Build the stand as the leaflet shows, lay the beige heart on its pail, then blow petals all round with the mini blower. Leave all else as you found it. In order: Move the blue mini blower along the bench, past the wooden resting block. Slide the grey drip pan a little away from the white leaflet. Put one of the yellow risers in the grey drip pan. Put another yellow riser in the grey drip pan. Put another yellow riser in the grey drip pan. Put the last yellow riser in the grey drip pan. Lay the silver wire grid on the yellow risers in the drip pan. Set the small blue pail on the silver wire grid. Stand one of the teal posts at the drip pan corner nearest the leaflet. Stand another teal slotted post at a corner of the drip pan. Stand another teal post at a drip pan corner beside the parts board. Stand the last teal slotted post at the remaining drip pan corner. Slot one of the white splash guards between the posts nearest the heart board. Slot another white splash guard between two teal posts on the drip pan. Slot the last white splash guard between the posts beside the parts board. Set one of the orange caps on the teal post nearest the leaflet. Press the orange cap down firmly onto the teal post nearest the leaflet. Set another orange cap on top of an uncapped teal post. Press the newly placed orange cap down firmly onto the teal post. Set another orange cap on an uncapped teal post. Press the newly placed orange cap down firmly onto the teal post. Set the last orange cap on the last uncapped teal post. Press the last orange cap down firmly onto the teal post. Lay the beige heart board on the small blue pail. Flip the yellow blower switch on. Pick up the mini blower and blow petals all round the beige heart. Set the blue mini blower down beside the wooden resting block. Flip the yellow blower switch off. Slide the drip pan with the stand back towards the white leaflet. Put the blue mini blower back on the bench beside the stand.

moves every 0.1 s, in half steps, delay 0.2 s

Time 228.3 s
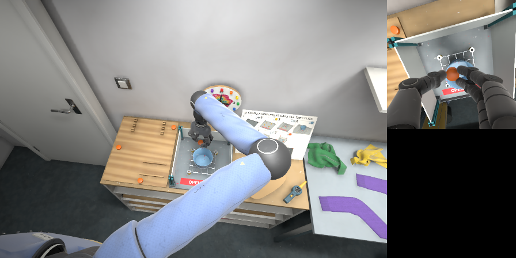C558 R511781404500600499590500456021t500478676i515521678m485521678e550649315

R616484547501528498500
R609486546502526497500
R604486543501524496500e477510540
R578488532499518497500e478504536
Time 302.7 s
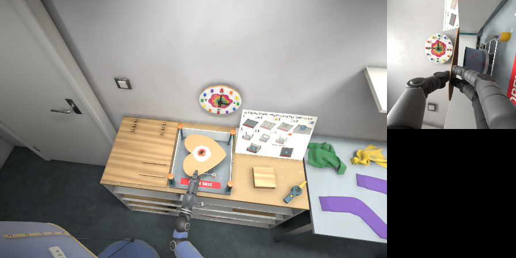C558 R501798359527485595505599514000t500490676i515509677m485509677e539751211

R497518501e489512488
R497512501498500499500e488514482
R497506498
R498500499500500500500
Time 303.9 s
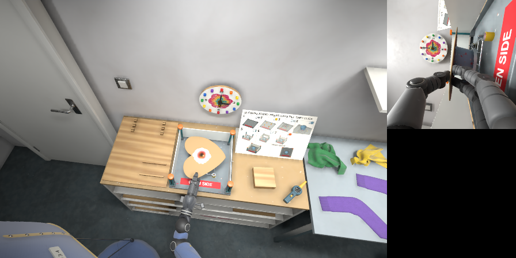C558 R501805359527489596503599511000t500489676i515509678m485509677e536755209

Rt500497499i500503500m500504500
Rt500494499i500507500m500507500
R497498501t500494499
Rt500496500
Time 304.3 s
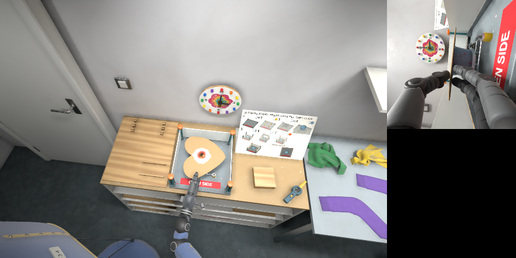C558 R501805359527493596503600506004t500485677i515512678m485512677e538752208

hold
Ri500501500
R494498488
R489498470
R485496455
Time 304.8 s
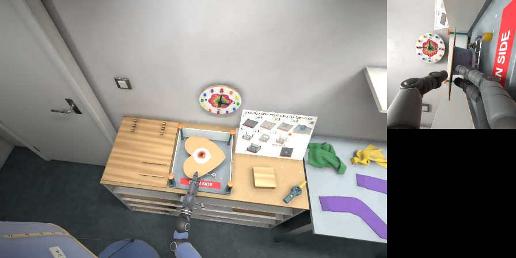C558 R501805359527493596503600506014t500480676i515517678m485517678e538752208

R484494450497500501500
R485488448492500502500e515476464
R483478451485500504500e525462461
R485464451472500509500e540434450
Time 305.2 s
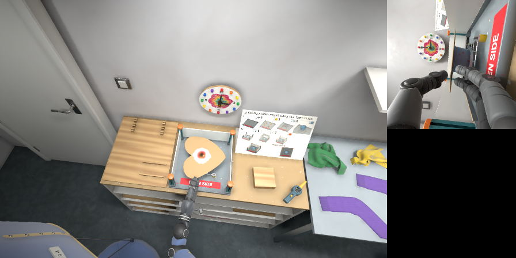C558 R499805350527495596502600505015t500480676i515518678m485517678e538751202

R484444443451500515500e558396438
R497440442445496513500t500491500i500509500m500509500e568368437
R521450449450492509500t500486500i500515500m500515500
R546466459459490506500i500513500
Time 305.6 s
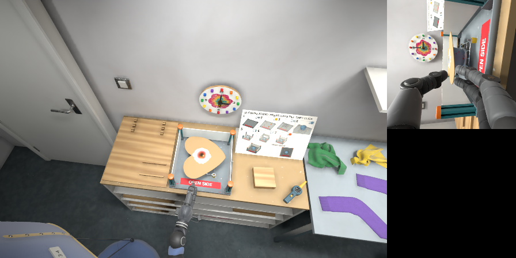C558 R497800340527513595497599488015t500480676i515518678m485518678e546738192

R572480467466486500500
R589494474471484497500
R602498476473482496500
R614500472472480498500
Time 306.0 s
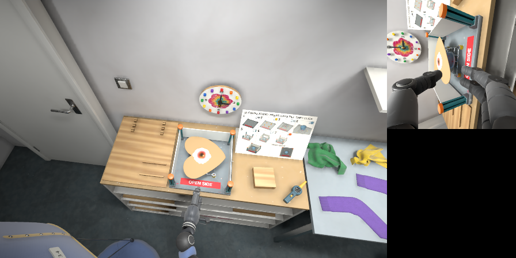C558 R505791329520548585494587452042t500467676i515532678m485532678e558708179

R620502471471478497500
R627502471469478496500
R629500475467480494500e504448488
R631500479467480494500
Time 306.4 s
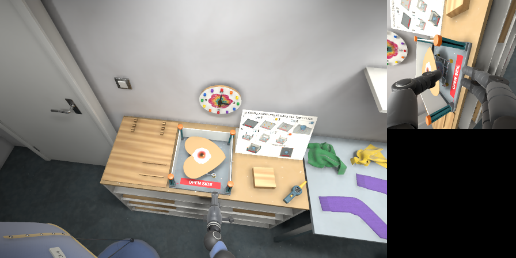C558 R529792323511563577505577436043t500466676i515532678m485532678e559686167

R628500487469478496500
R627500493469480496500
R629500500467480494500
R625500506467480494500
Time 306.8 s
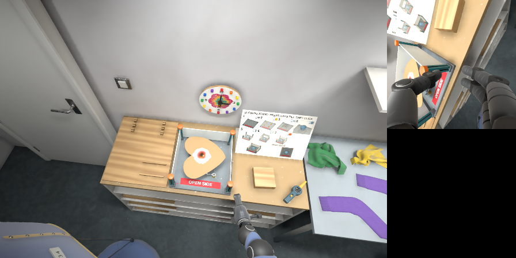C558 R557794318503579562519560423043t500466676i515533678m485533678e560678167

R626500515470480494500e528502600
R624500521470480494500e526502613
R629500524470480491500e525506632
R624502525470480491500e521506649
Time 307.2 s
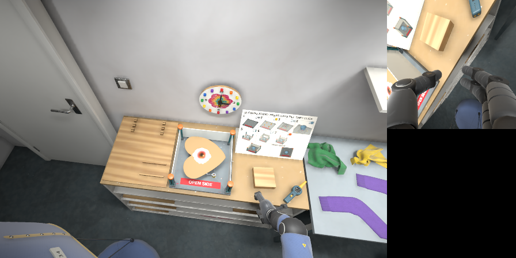C558 R585795318497590543534541416043t500466676i515533678m485533678e565679182

R622500528471482492500e515502661
R611500526473484493500
R599500522476484493500
R581498520479486492500
